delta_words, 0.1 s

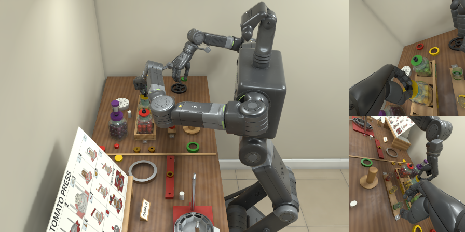R 41 998 1531, 0 100 0, -74 0 -67, 26, tips 15 26 124, 23 67 126, 6 67 125, -10 40 66, -21 39 60. L -138 1024 1442, 0 100 0, 59 0 -81, 10, tips 15 -34 124, 24 -57 125, 6 -61 125, -10 -43 56, -22 -42 51. Base. Camera 1191, 0 63 78, 100 0 0

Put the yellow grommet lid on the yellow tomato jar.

R right 0t500500500i500500500m500500500r500500500l500500500 L left 1 down 3 close 10t502486495i498507497m499507497r500500500l500500500 B500500500
